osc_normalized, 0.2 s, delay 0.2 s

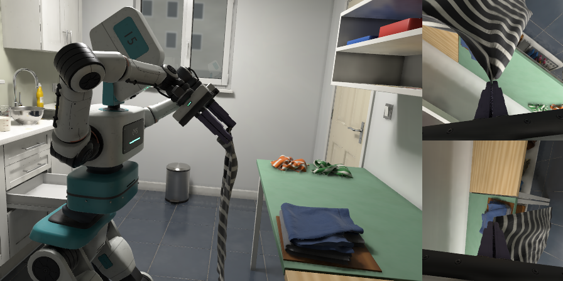R 483 -130 1158, 77 2 -64, -64 -2 -77, 2. L 475 147 1158, 77 2 -64, -47 70 -54, 3. Base. Camera 552 -1119 1353, -12 97 -20, 99 13 7

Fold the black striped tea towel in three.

[0.000, 0.000, 0.000, 0.000, 0.000, 0.000, 1.00, 0.000, 0.000, 0.000, 0.000, 0.000, 0.000, 1.00, 0.000, 0.000, 0.000]
